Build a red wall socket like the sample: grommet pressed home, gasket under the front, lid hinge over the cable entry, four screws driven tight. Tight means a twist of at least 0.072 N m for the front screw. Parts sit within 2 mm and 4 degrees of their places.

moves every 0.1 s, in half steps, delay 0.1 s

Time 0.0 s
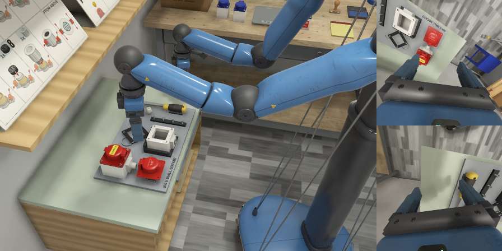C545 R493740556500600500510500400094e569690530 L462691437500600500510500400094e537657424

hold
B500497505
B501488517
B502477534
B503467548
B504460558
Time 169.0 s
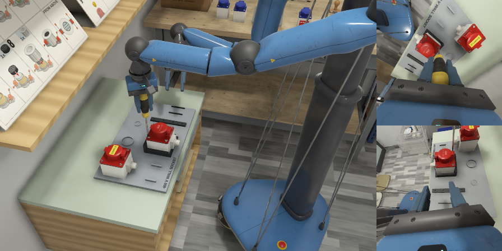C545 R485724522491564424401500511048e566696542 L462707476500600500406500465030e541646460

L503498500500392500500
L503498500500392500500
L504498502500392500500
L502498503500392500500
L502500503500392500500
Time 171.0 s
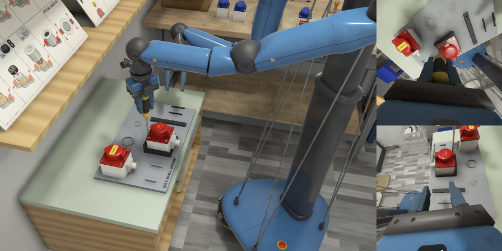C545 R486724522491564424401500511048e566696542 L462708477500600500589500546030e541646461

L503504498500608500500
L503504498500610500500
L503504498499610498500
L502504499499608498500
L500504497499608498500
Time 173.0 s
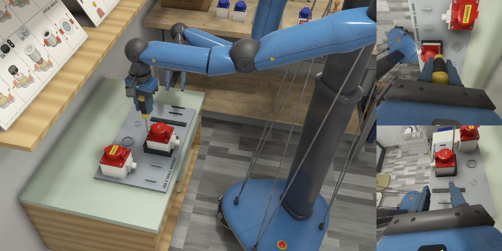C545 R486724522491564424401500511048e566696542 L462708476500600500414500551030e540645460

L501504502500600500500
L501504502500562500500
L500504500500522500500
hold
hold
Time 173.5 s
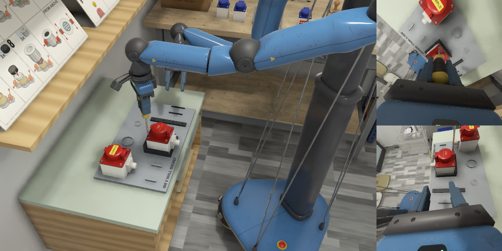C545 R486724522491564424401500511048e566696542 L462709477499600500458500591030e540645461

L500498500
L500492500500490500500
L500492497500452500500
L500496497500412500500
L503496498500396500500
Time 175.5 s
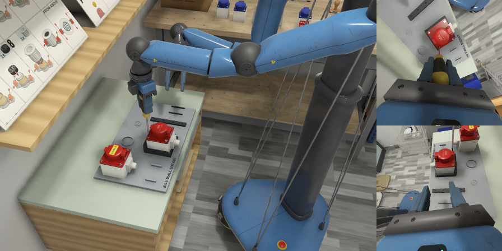C545 R486724522491564424401500511048e566696542 L463707476500600500562500421030e541648460

L500500503500392500500
L498498501500392500500
L498498501500392500500
L498498501500394500500
L498498501500392500500
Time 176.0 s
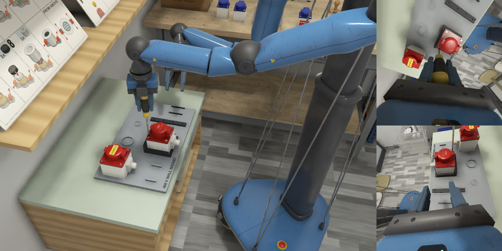C545 R486724522491564424401500511048e566696542 L463708477500600500599500513030e541647461

L498500501500400500500
L500506500500438500500
L500510500500486500500
L502506499500544500500
L504506499500588500500
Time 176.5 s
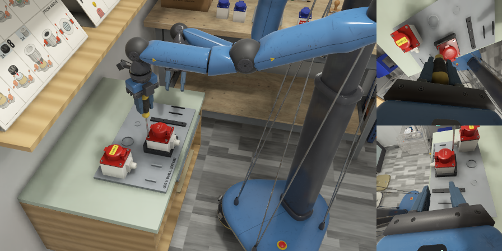C545 R486724522491564424401500511048e566696542 L462708477500600500579500561030e540645461

L504504499500606500500
L504504499500608500500
L503504498500610500500
L503504498500610500500
L502504499499608498500
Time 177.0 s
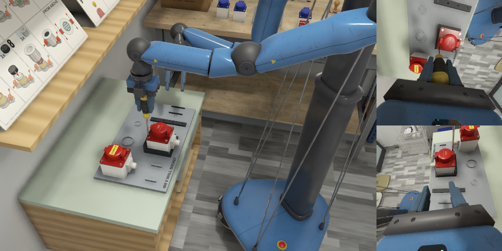C545 R486724522491564424401500511048e566696542 L463709477499600500594501466030e541648461

L502504499499610498500
L500504497500610500500
L502504496500610500500
L500504497500610500500
L500504497499610498500
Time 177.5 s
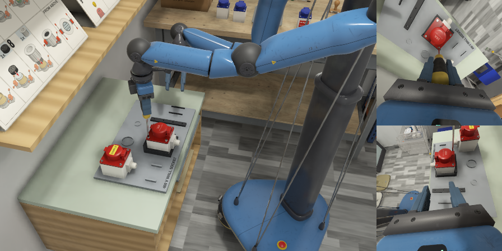C545 R486724522491564424401500511048e566696542 L463709476499600500518500402030e542648460

L499504498499608498500
L499504498500610500500
L499504498500610500500
L499504498500608500500
L499504498500608500500
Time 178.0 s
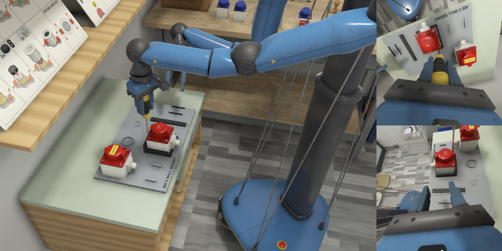C545 R486724522491564424401500511048e566696542 L462709476499600500425500434030e541647460

L497504500499610498500
L498504501499610498500
L498504501500610500500
L500504500500608500500
L500504500500608500500
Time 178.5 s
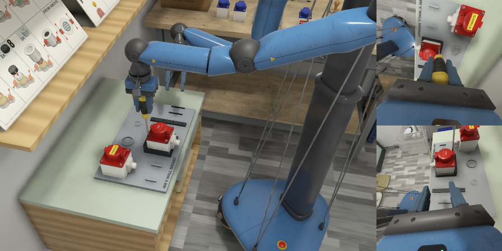C545 R486724522491564424401500511048e566696542 L462709476500600500405500532030e540645460

L501504502500608500500
L501504502500602500500
L501504502500564500500
hold
hold
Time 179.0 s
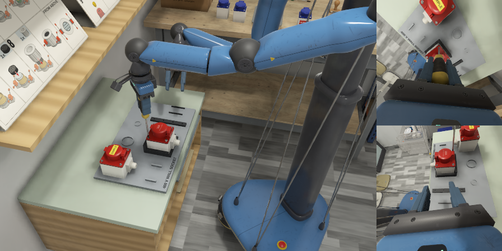C545 R486724522491564424401500511048e566696542 L462709477500600500457500590030e540645461

hold
L500498500
L500492500500492500500
L499490498500454500500
L500494497500414500500
L502498496500396500500
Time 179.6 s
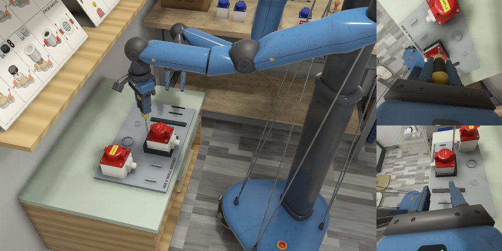C545 R485724522492564424401500511048e566696542 L461708476500600500436500577030e540645461

L503500498500392500500
L503498498500392500500
L502498499502392499500
L502500499502392499500
L504500499500392500500
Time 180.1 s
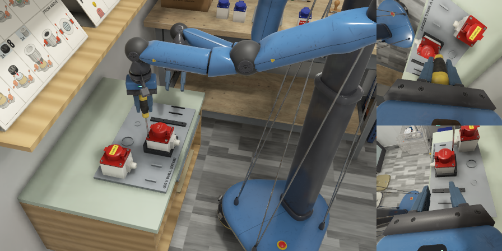C545 R486724522491564424401500511048e566696542 L462708476500600500401500484030e540646460

L504498499500392500500
L503498500500392500500
L503498500500392500500
L504498502500392500500
L502500503502394499500
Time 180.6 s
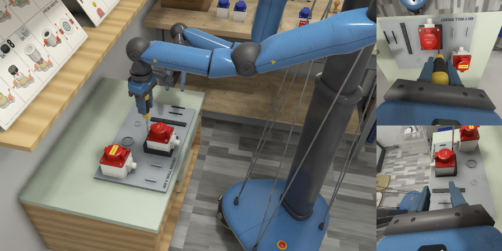C545 R486724522491564424401500511048e566696542 L463708476500600500464500407030e541648460

L501500502502392499500
L501498502500392500500
L501498502500392500500
L501500504500392500500
L500498503500392500500
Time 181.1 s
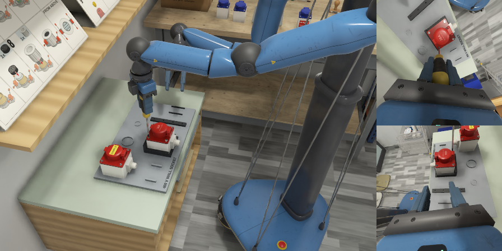C545 R486724522491564424401500511048e566696542 L463708476500600500562500421030e541648460

L500498503500392500500
L500498503500392500500
L498498501500392500500
L498498501500394500500
L498500501500392500500
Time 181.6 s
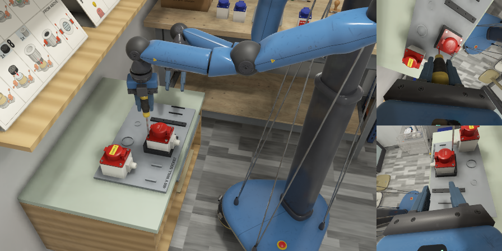C545 R486724522491564424401500511048e566696542 L463708477500600500599500513030e541647461

L498500501500400500500
L500504500500438500500
L500510500500486500500
L502508499500538500500
L503506500500578500500
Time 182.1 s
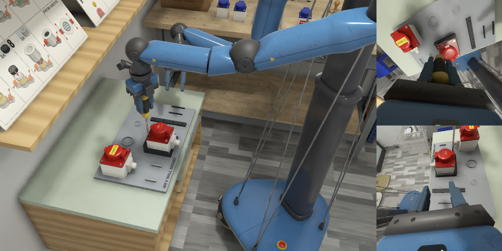C545 R486724522491564424401500511048e566696542 L462708477500600500579500561030e540645461

L504504499500594500500
L504504499500598500500
L502504499500598500500
L502504499500598500500
L503504498500598500500
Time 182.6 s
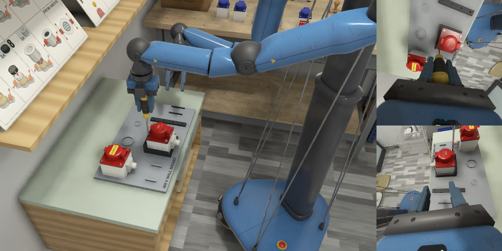C545 R486724522491564424401500511048e566696542 L463709477499600500597501477030e541647461

L502504499500598500500
L500504497499598498500
L500504497499598498500
L500504497500598500500
L500504497500600500500
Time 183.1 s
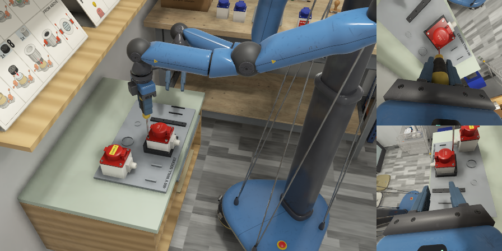C545 R486724522491564424401500511048e566696542 L463709477499600500539500408030e541647460

L500504497500600500500
L500504497500598500500
L499504498499598498500
L499504498499600498500
L499504498500600500500
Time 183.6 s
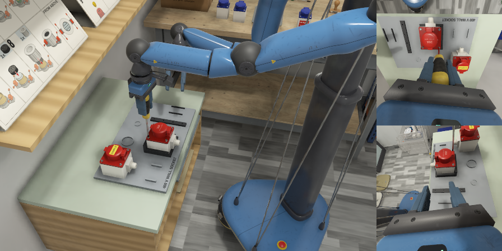C545 R486724522491564424401500511048e566696542 L462709476500600500450500413030e541647460

L499504498500594500500
L500504500500560500500
hold
L502504499500508500500
hold
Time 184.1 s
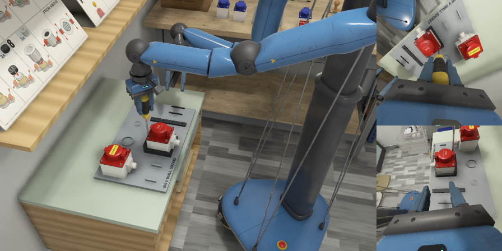C545 R486724522491564424401500511048e566696542 L462709476499600500413500450030e541647460

hold
L502496499499498498500
L503486498499490498500
L515466497500478500500
L530452493500470500500
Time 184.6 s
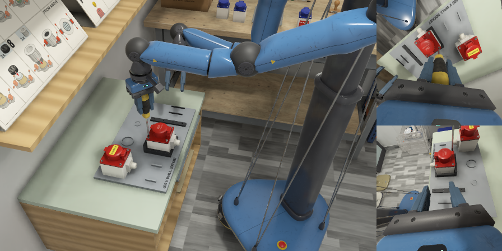C545 R485724522492564424401500511048e566696542 L463707476500600500416500446030e541647460

L540464490500466500500
L544482490502466499500
L543496488500466497500
L539506489499466498500
L537522490500466500500
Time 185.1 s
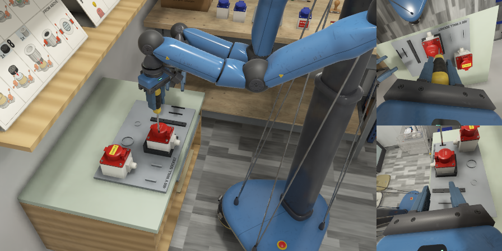C545 R486724522491564424401500511048e566696542 L474700473500600500438500422030e549660458

L534532492500462500500
L522522496500440500500
L508506501500416500500
L501498502500406500500
L500498503502404499500
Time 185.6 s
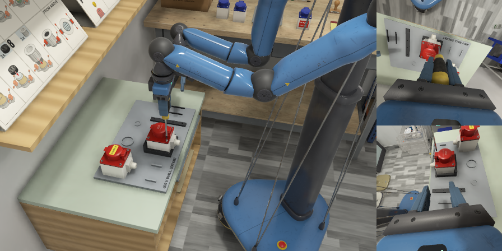C545 R486724522491564424401500511048e566696542 L480705472500600500492500400030e555668457

L500498503502404499500
L501498502500404500500
L501500502500404500500
L501500502500404500500
L500498503500404500500
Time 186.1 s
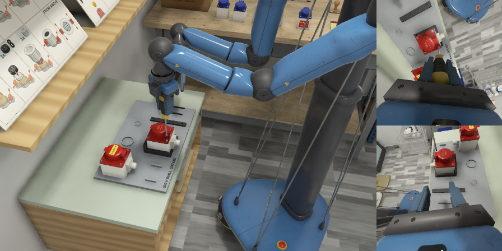C545 R486724522492564424401500511048e566696542 L480706472500600500575500433030e555668457

L500498503500404500500
L498498501500404500500
L498500501500404500500
L498500501500404500500
L498498501500406500500
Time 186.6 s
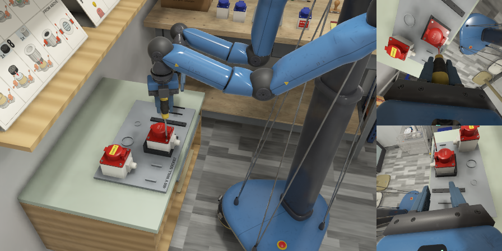C545 R486724522492564424401500511048e566696542 L479706473500600500598500520030e555667457

L498498501500410500500
L500500500500418500500
L500500500500448500500
L500498500500476500500
hold
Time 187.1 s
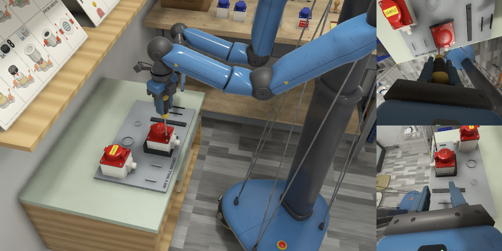C545 R486724522491564424401500511048e566696542 L479706473500600500564500577030e555667457

L502500499500498500500
L502500499
hold
L500498500
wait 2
L500504500500498500500
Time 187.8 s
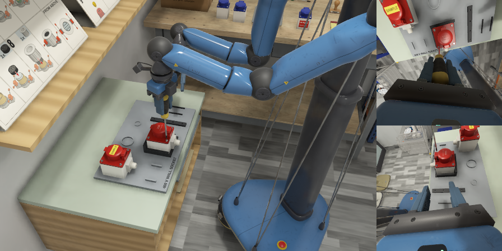C545 R486724522491564424401500511048e566696542 L479705473500600500562500578030e555667457

L500510500
L502514499
L502512499500508500500
L501506502500544500500
L503506500500582500500
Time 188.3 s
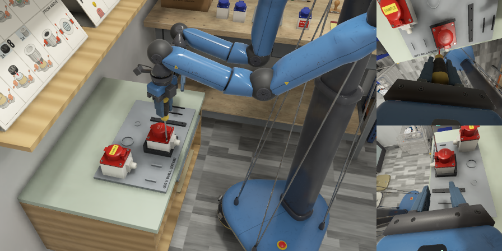C545 R486724522491564424401500511048e566696542 L479708473500600500567500574030e555667457

L503506500500600500500
L503506500500604500500
L502504499502604499500
L502504499502604499500
L503504498500606500500
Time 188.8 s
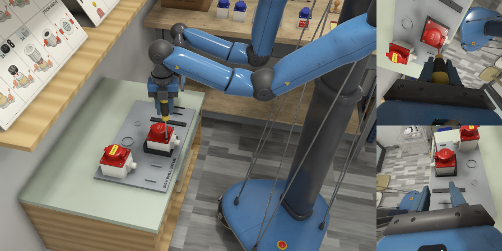C545 R486724522491564424401500511048e566696542 L479708472500600500599500489030e555668457

L503504498500606500500
L502504499500604500500
L500504497500602500500
L500504497500604500500
L500504497500604500500
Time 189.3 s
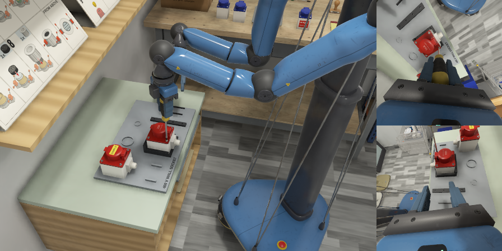C545 R486724522491564424401500511048e566696542 L480708472499600500545500411030e556669457

L500504497499604498500
L499504498499604498500
L499504498500604500500
L498504497500604500500
L498504497500604500500
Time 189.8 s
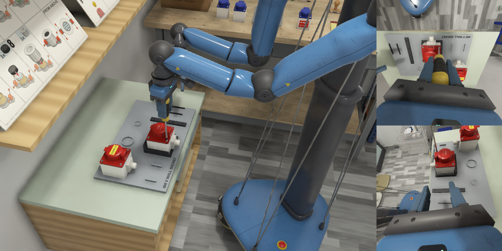C545 R486724522491564424401500511048e566696542 L479708471499600500450500414030e556668457

L499504498500604500500
L497504500499604498500
L497504500499604498500
L498504501500604500500
L498504501500606500500
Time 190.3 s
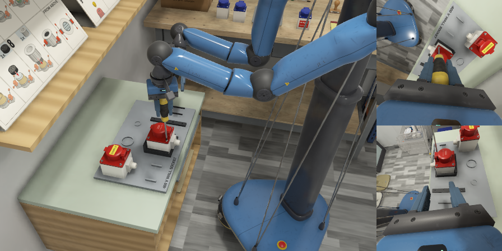C545 R486724522491564424401500511048e566696542 L479708471500600500400500495030e555668457

L498504501500606500500
L498504501500604500500
L500504503500604500500
L500504503500596500500
L500504500500560500500
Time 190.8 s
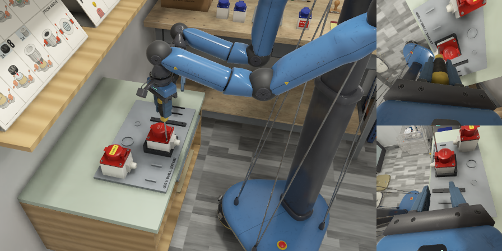C545 R486724522491564424401500511048e566696542 L478708472500600500441500581030e555667457

hold
hold
hold
L500498500
L502492499500492500500
L502492499500454500500
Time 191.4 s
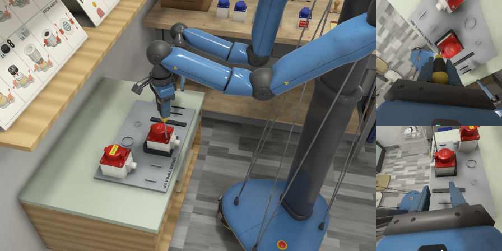C545 R486724522491564424401500511048e566696542 L478708472500600500455500589030e555667457

L502496499500414500500
L502498499500396500500
L503498498500394500500
L503498498500392500500
L502498499500392500500
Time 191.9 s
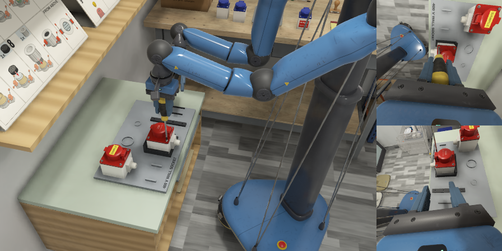C545 R486724522491564424401500511048e566696542 L479707471500600500403500525030e555667457

L502498499499392498500
L504500499499392498500
L503498500500392500500
L503498500500394500500
L503498500500392500500
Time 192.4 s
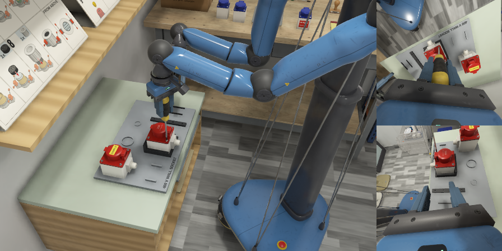C545 R486724522492564424401500511048e566696542 L479707471500600500430500429030e555668457

L504500502500392500500
L502500503500392500500
L502498503500392500500
L501498502500392500500
L500498503500392500500
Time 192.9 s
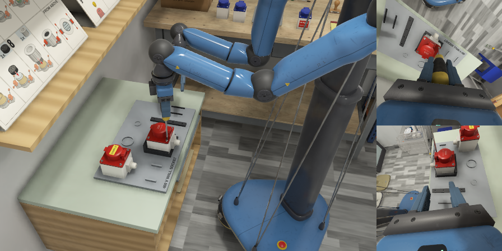C545 R486724522491564424401500511048e566696542 L480707472500600500526500403030e556668457

L500498503500394500500
L500500503500392500500
L500500503500392500500
L500498503500392500500
L498498501500392500500
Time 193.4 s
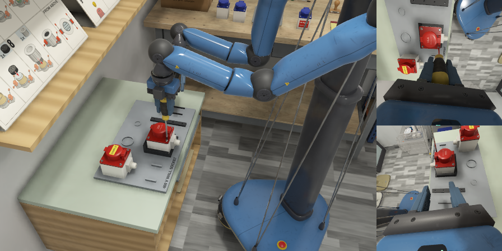C545 R486724522491564424401500511048e566696542 L480707473500600500596500473030e555668457

L498498501500392500500
L498500501500394500500
L497500500498400501500
L499504498498438501500
L500510500500486500500
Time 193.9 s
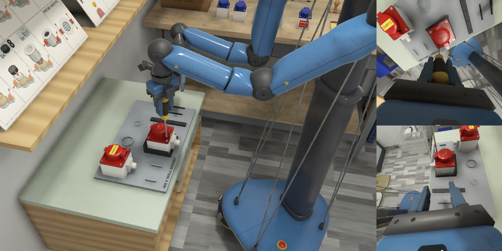C545 R486724522491564424401500511048e566696542 L479707473500600500577500564030e555667457

L503508500500542500500
L503506500500588500500
L503506500500606500500
L502504499502608499500
L503504498502610499500
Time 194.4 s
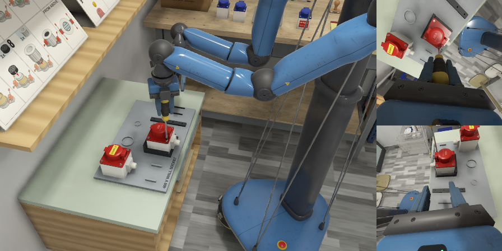C545 R486724522491564424401500511048e566696542 L479708473500600500600500508030e556668457

L503504498500610500500
L503504498500610500500
L502504499500610500500
L502504499500610500500
L500504497500610500500
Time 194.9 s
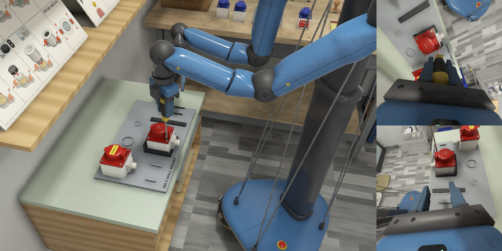C545 R486724522491564424401500511048e566696542 L480708472499600500557500418030e556669457

L500504497500610497500
L500504497499610498500
L500504497500610500500
L500504497500610500500
L499504498499608498500
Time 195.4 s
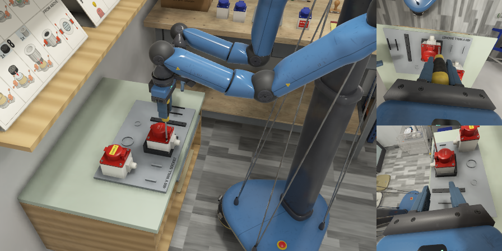C545 R486724522491564424401500511048e566696542 L480708471499600500458500409030e556669457

L497504500499610498500
L497504500499610498500
L499504498500610500500
L499504498500610500500
L498504501500610500500
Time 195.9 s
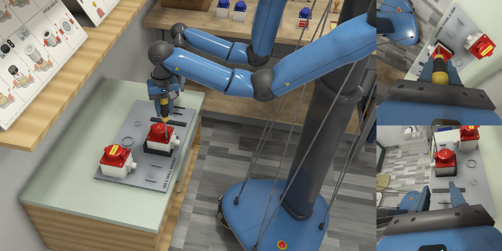C545 R486724522491564424401500511048e566696542 L479708471500600500402500480030e555668457

L498504501500608500500
L498504501500610500500
L500504503500610500500
L500504503500602500500
L501504502500564500500
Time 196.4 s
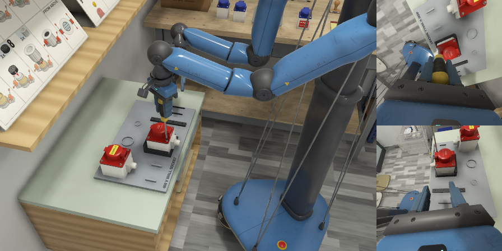C545 R486724522491564424401500511048e566696542 L478708472500600500440500580030e555668457

L500504500500522500500
hold
hold
L500498500
L500492500500494500500
L502492499500454500500
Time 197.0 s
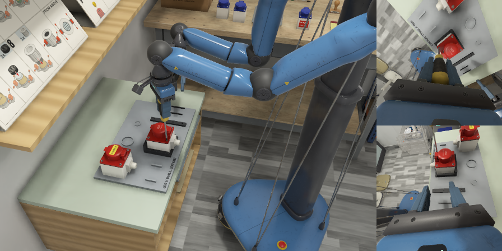C545 R486724522491564424401500511048e566696542 L478708472500600500456500590030e555667457

L500494497500412500500
L502498496500396500500
L503498498500394500500
L503500498500392500500
L502500499500392500500
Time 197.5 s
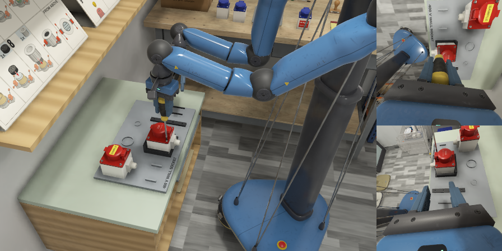C545 R486724522491564424401500511048e566696542 L479707472500600500406500535030e555668457

L502498499500392500500
L503498500500392500500
L504500499500392500500
L506498501502392499500
L504498502502392499500
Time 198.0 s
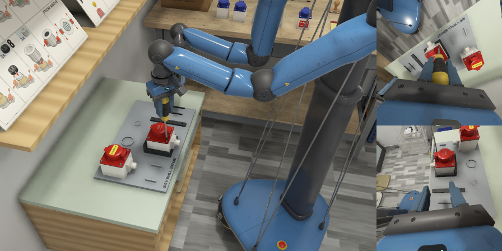C545 R485724522492564424401500511048e566696542 L479707471500600500422500437030e556668457

L501498502500392500500
L501500502500392500500
L502500503500392500500
L502498503500392500500
L501498502500392500500
